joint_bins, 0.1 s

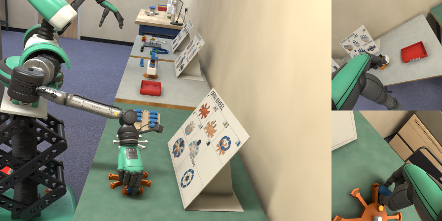R joints 75 109 -78 95 59 -73 90, 317 -717 20, 0 0 -100, -6 -100 0, 8, tips 15 31 124, 15 62 125, 7 45 63, -10 42 56, -22 42 51. L joints 121 75 -58 111 92 -106 35, 420 329 348, 0 0 -100, -100 0 0, 96, tips 15 12 123, 21 -106 124, 4 -106 125, -13 -107 122, -28 -104 102. Torso joints 190. Base. Camera 43 -1565 663, 35 86 -38, 94 -33 13

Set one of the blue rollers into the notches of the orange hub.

128 128 128 128 128 128 128 23 127 127 128 128 130 128 128 128 128 128 128 128 128 128 128 128 128 128 128 128 128 128 255 128 128 128 128 128 128 128 128 128 128 128 128 128 128 128 128 128 128 128
